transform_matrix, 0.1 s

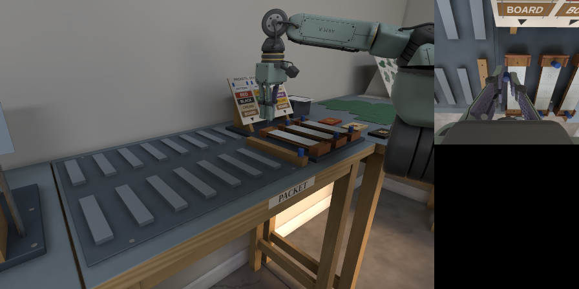R 643 -118 81, 0 1 -100, 1 -100 -1, 11. Base. Camera 151 440 260, 75 -55 -36, -59 -80 -1
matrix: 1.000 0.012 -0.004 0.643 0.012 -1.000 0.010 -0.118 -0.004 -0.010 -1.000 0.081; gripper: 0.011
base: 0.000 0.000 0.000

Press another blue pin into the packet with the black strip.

matrix: 1.000 0.012 0.000 0.654 0.012 -1.000 0.003 -0.141 0.000 -0.003 -1.000 0.073; gripper: 0.000
